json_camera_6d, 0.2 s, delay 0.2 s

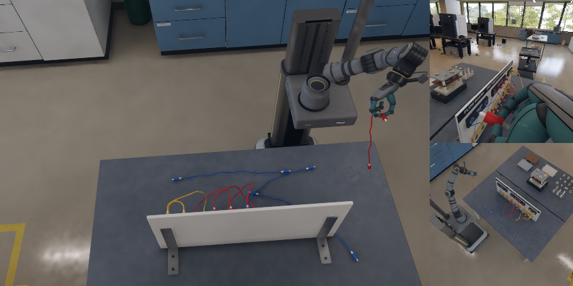R 541 -83 1287, 11 95 29, -99 12 -1, 3, tips 15 27 90, 15 47 92, 6 38 53. Base. Camera 1574, -3 -54 -84
{"arm": {"position": [0.541, -0.083, 1.287], "rotation": [0.049, 0.290, -0.956, -0.993, 0.119, -0.015], "gripper": 0.003, "thumb": [0.015, 0.027, 0.090], "index": [0.015, 0.047, 0.092], "middle": [0.006, 0.038, 0.053]}, "base": [0.000, 0.000, 0.000]}

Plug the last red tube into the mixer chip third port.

{"arm": {"position": [0.626, -0.043, 1.297], "rotation": [0.022, 0.243, -0.970, -0.993, 0.116, 0.007], "gripper": 0.000, "thumb": [0.017, 0.042, 0.082], "index": [0.018, 0.034, 0.083], "middle": [0.006, 0.037, 0.054]}, "base": [0.000, 0.000, 0.000]}
